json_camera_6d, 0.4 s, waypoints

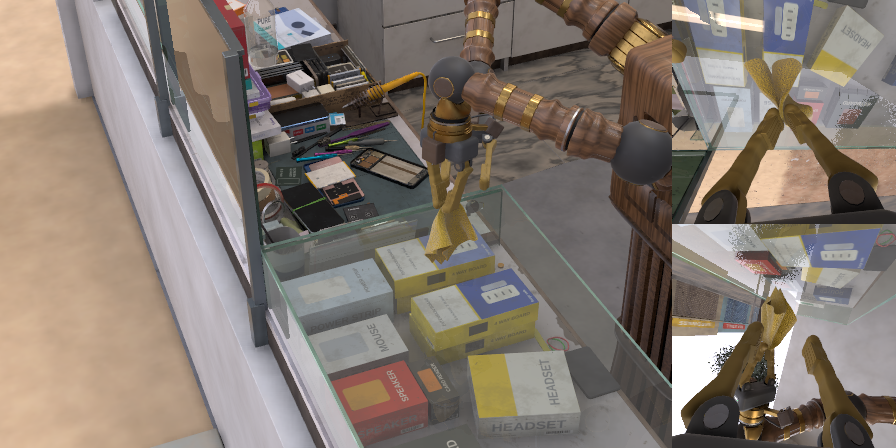R 221 -79 1922, -15 86 -49, 98 7 -17, 50. L 176 -36 1797, 0 87 49, 66 37 -65, 3. Camera 1365, -5 -79 -61
{"right": {"position": [0.221, -0.079, 1.922], "rotation": [0.112, 0.508, 0.854, 0.983, 0.069, -0.170], "gripper": 0.050}, "left": {"position": [0.176, -0.036, 1.797], "rotation": [0.749, -0.327, 0.576, 0.662, 0.368, -0.653], "gripper": 0.003}}

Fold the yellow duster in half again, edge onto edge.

{"right": {"position": [0.218, -0.120, 1.890], "rotation": [0.107, 0.511, 0.853, 0.983, 0.073, -0.167], "gripper": 0.050}, "left": {"position": [0.174, -0.077, 1.766], "rotation": [0.749, -0.327, 0.576, 0.662, 0.368, -0.652], "gripper": 0.005}}
